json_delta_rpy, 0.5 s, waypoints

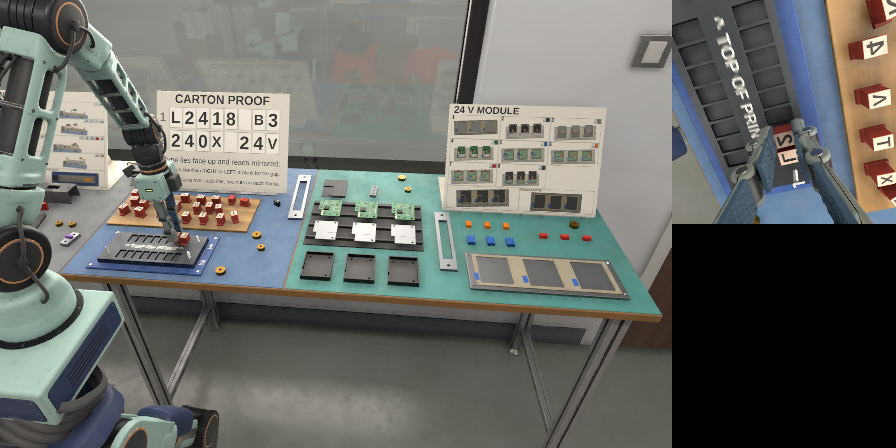R 433 -56 42, -2 -4 -100, 100 1 -2, 20. Base. Camera -456 -591 746, 80 10 -59, 11 -99 -2

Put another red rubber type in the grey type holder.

{"arm": {"position": {"x": -1.8, "y": -2.2, "z": -2.0}, "rotation": {"roll": 2.2, "pitch": -1.5, "yaw": -0.2}, "grip": 0.23}, "base": {"forward": 0.0, "left": 0.3, "turn_left": 0.0}}
